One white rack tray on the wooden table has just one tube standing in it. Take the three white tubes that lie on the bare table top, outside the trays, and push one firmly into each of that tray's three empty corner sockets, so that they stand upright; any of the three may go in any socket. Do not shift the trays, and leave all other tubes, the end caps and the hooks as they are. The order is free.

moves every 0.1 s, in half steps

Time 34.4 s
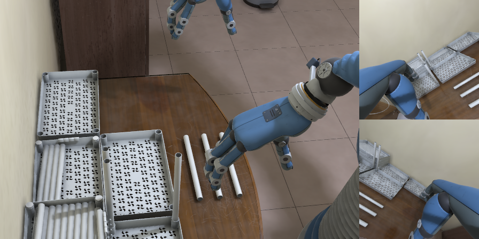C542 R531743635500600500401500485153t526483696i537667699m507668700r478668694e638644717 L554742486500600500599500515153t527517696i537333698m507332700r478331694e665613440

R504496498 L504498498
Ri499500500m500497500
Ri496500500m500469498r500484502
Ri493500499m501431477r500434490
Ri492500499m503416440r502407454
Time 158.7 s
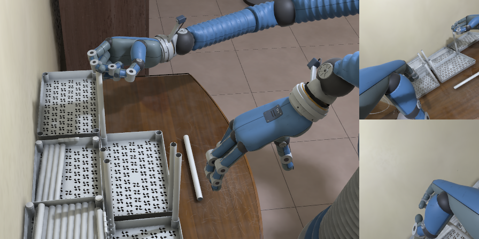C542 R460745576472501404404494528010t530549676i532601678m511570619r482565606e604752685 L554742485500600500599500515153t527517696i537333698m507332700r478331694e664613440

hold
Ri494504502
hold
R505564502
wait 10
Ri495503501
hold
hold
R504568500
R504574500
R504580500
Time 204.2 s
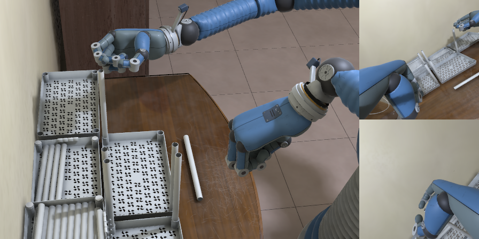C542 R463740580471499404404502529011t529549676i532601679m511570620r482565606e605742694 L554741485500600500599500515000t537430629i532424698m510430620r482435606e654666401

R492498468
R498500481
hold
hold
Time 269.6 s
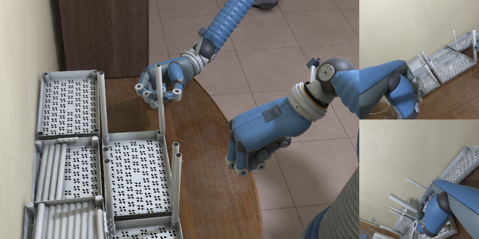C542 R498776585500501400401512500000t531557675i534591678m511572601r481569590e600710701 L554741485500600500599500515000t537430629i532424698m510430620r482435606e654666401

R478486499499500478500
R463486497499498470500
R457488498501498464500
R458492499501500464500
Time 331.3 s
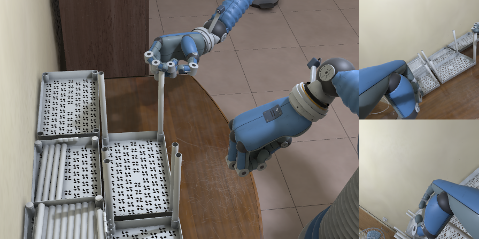C542 R507747584501500400400493499011t530548676i532601678m511570619r482564606e609702712 L554741485500600500599500515000t537430629i532424698m510430620r482435606e654666402

hold
hold
hold
hold
hold
hold
hold
hold
hold
Ri496503501
hold
Ri496503502
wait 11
Ri496502500
hold
hold
R509552505
hold
hold
hold
hold
R506546504
R505538502i496503501
R503530503
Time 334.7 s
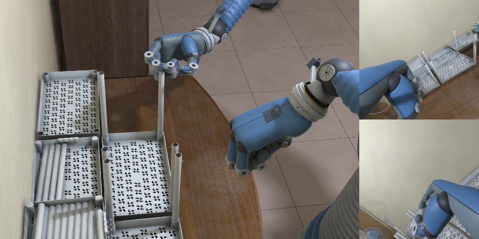C542 R507747584501500400400493499011t530548676i532601678m511570619r482564606e609702712 L554741485500600500599500515000t537430629i532424698m510430620r482435606e654666402

R503522501
R503514501
R502506499
R502498499
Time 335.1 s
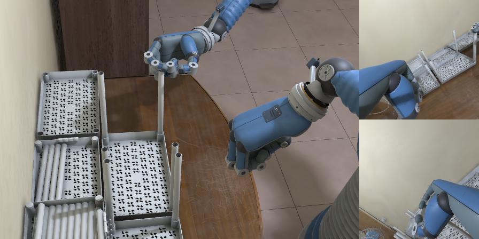C542 R506747584501500400400496499011t530548676i531601678m511570619r482564606e610701713 L554741485500600500599500515000t537430629i532424698m510430620r482435606e654666401

R502486499
R502470499i495503501
R501454502i496502501
R503446516i497499500
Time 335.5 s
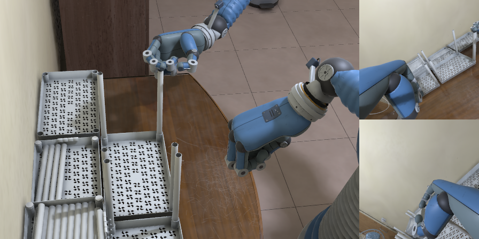C542 R506744584501500400400500499013t530548676i531605680m511570619r482564606e611699714 L553741485500600500599500515000t537430629i532424698m510430620r482435606e654666401

R503448536i500497499
R503460565
R501466590
R501474607i500499499
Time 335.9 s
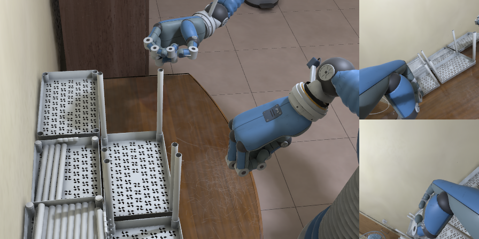C542 R506737592500500400400500500011t530548676i531602679m511570619r482564606e616695718 L554741485500600500599500515000t537430629i532424698m510430620r482435606e654666401

R502476616
R503482613
R502486605
R502488587
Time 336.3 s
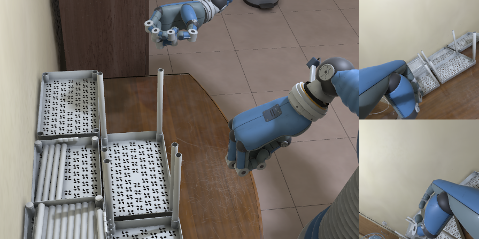C542 R506734610500500400400500500011t530549676i531602678m511570619r482564606e623691724 L554741485500600500599500515000t537430629i532424698m510430620r482435606e654666401

R501492570
R502494552
R503494536
R503496521
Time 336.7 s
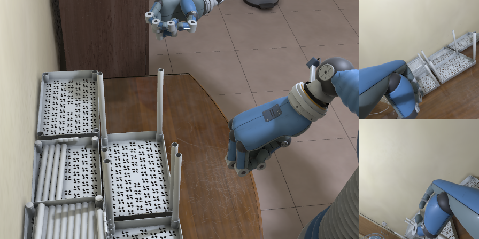C542 R506734620500500400400500500011t530549676i531602678m511570619r482564606e627690727 L554741485500600500599500515000t537430629i532424698m510430620r482435606e654666401

hold
hold
hold
hold
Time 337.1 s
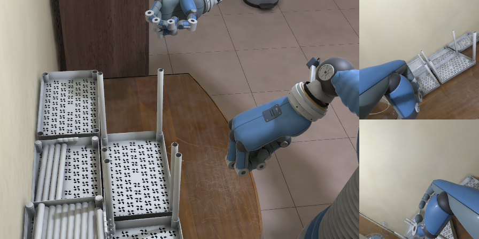C542 R506733622501500400400500499011t530549676i531602678m511570619r482564606e627690727 L554741485500600500599500515000t537430629i532424698m510430620r482435606e654666401

hold
hold
hold
hold
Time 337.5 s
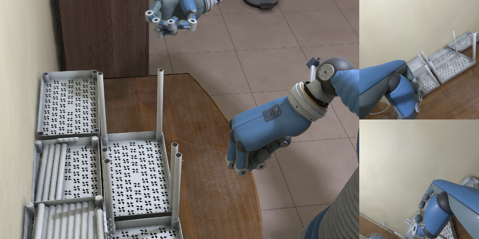C542 R506733622501500400400500499011t530549676i531602678m511570619r482564606e627690727 L554741485500600500599500515000t537430629i532424698m510430620r482435606e654666401

hold
hold
hold
hold
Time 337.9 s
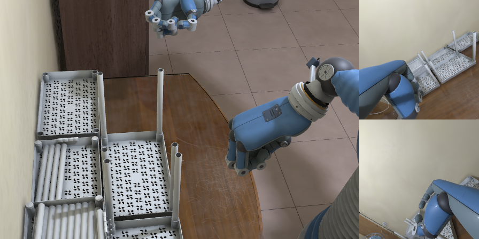C542 R506733622501500400400500499011t530549676i531602678m511570619r482564606e627690727 L554741485500600500599500515000t537430629i532424698m510430620r482435606e654666401

done
